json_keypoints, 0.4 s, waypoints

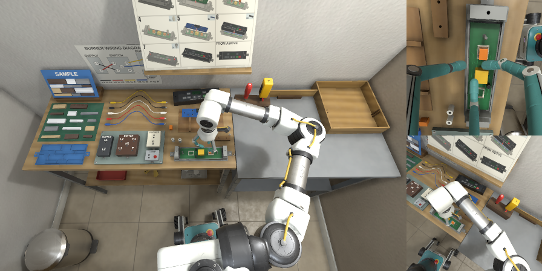R 472 -85 66, 2 1 -100, -82 57 -1, 29, tips 0 -21 199, 18 10 200, -18 10 199. Camera 104 -18 954, 43 -6 -90, -15 -99 0
{"arm": {"points": [470.1, -86.4, 185.9, 492.4, -99.1, 66.2, 452.3, -71.2, 65.7], "thumb": [0.0, -21.5, 199.5], "index": [17.9, 10.3, 199.6], "middle": [-17.7, 9.9, 199.4]}}

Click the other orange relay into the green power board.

{"arm": {"points": [569.1, 29.4, 191.7, 612.2, 28.8, 76.7, 562.9, 44.4, 70.0], "thumb": [0.0, -22.0, 199.6], "index": [19.2, 11.0, 199.6], "middle": [-18.7, 10.6, 199.5]}}
